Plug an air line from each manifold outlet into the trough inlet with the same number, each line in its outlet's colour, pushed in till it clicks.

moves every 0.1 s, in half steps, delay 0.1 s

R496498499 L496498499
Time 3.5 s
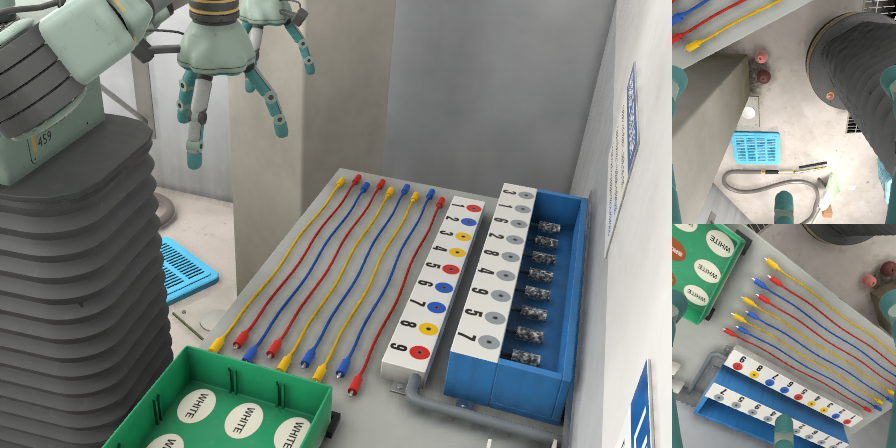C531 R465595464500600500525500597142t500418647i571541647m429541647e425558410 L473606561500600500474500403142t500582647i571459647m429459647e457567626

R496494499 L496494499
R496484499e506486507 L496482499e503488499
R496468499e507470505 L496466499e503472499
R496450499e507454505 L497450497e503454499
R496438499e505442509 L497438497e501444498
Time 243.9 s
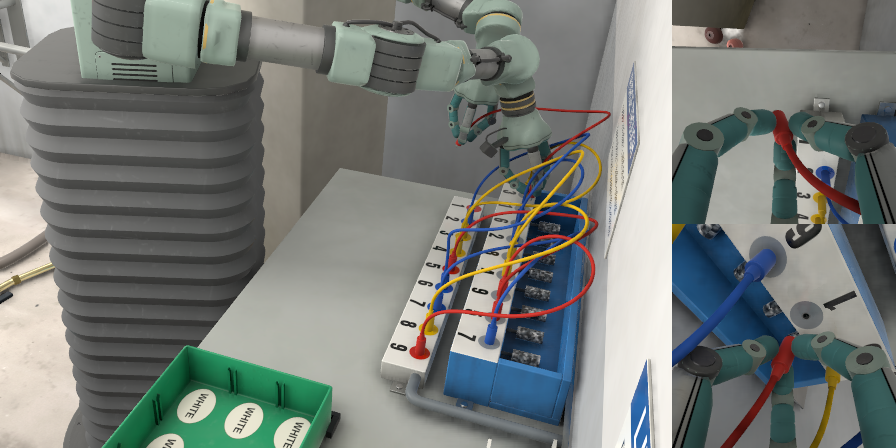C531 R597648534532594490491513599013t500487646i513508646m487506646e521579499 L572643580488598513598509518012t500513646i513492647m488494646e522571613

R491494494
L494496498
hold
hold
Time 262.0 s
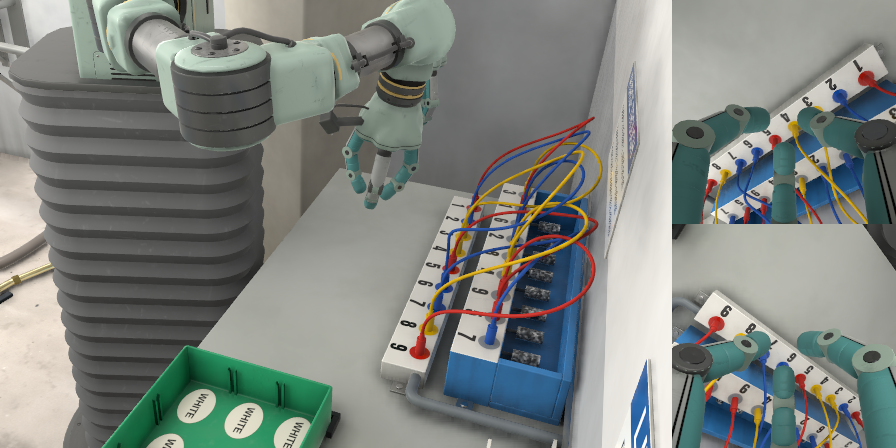C531 R517616465486598511515491599024t500480647i517510647m483510647e474560411 L539618543500600500550500587025t500520647i518490647m482490647e522565611

hold
hold
hold
R497496503
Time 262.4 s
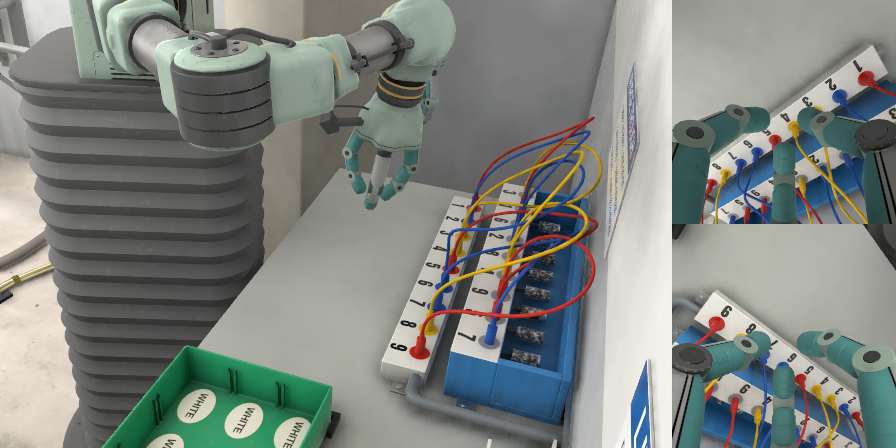C531 R517616465486598511514491599024t500480647i517510647m483510647e473560411 L539618543500600500550500587025t500520647i518490647m482490647e522565611

hold
hold
hold
hold
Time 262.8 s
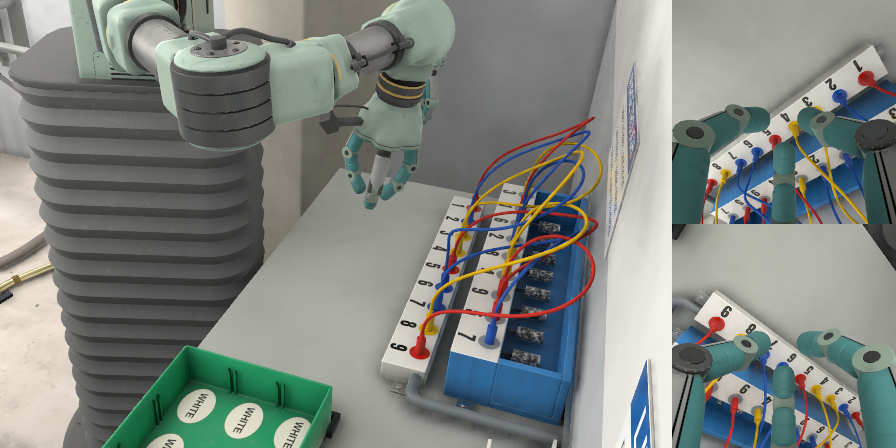C531 R517616465486598511514491599024t500480647i517510647m483510647e473560411 L539618543500600500550500587025t500520647i518490647m482490647e522565611

hold
hold
hold
hold
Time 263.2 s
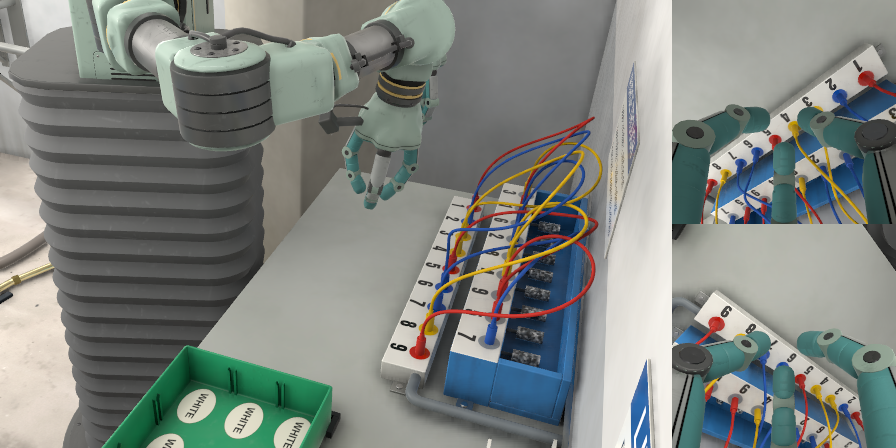C531 R517616465486598511514491599024t500480647i517510647m483510647e473560411 L539618543500600500550500587025t500520647i518490647m482490647e522565611

done
